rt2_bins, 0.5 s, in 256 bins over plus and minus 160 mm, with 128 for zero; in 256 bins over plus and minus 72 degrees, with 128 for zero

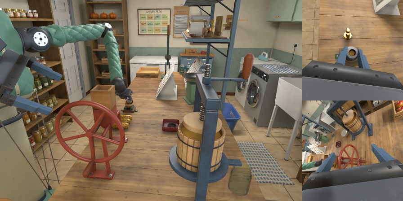R 783 -111 486, 42 69 -59, 58 -70 -41, 110. L 379 680 104, -11 64 -76, 98 17 0, 31. Base. Camera 1234 -358 650, -49 78 -39, 85 53 -1

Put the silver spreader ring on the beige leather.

0 128 128 128 128 128 128 0 128 128 112 128 128 128 255 128 128 128
